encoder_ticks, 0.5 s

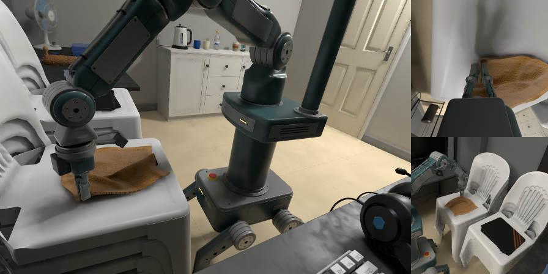R joints -20 63 73 0 44 -8, 602 210 704, 0 0 -100, 46 -89 0, 4. Base. Camera 546 653 1054, -40 -81 -44, -91 39 11
1824,2770,2875,2051,2545,1958,4,0,0,2048

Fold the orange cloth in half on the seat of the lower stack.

1916,2656,2980,2164,2569,1912,0,0,0,2048
